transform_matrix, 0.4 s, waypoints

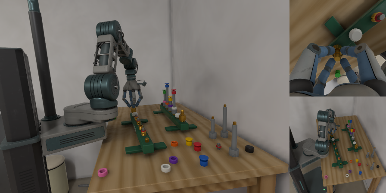R 402 106 938, 0 0 -100, -95 30 0, 27, tips 0 -23 158, 23 0 158, 0 23 157, -22 0 158. Base. Camera -64 -806 1150, 52 84 -16, 85 -53 -6
matrix: -0.300 -0.954 -0.005 0.402 -0.954 0.300 0.000 0.106 0.002 0.004 -1.000 0.938; gripper: 0.027; thumb: 0.000 -0.023 0.158; index: 0.023 0.000 0.158; middle: 0.000 0.023 0.157; ring: -0.022 0.000 0.158
base: 0.000 0.000 0.000

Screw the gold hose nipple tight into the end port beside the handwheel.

matrix: 0.455 -0.890 -0.001 0.403 -0.890 -0.455 0.004 0.105 -0.003 -0.001 -1.000 0.938; gripper: 0.013; thumb: 0.000 -0.014 0.158; index: 0.015 0.000 0.158; middle: 0.000 0.016 0.157; ring: -0.015 0.000 0.158
base: 0.000 0.000 -0.001
